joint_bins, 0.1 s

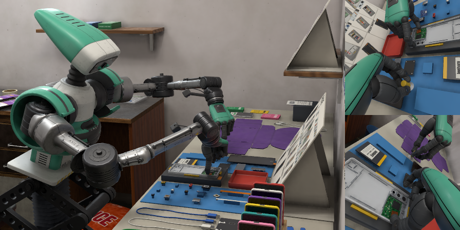R joints 86 29 -62 83 100 -72 -45, 572 5 40, 0 13 -99, 0 99 13, 42, tips 15 7 118, 15 86 120, 6 43 74, -10 41 66, -21 39 59. L joints 95 60 -70 104 95 -65 -13, 562 163 73, 0 -1 -100, -57 82 0, 4, tips 15 -36 125, 25 -55 126, 6 -56 125, -10 -43 56, -22 -41 51. Torso joints 129. Base. Camera 907 -1483 614, -29 92 -25, 96 29 -2

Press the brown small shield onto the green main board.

128 128 128 128 128 128 128 112 128 128 128 128 128 128 128 128 128 128 128 128 128 128 128 128 128 128 128 128 128 128 0 128 128 128 128 128 128 128 128 128 128 128 128 128 128 128 128 128 128 128
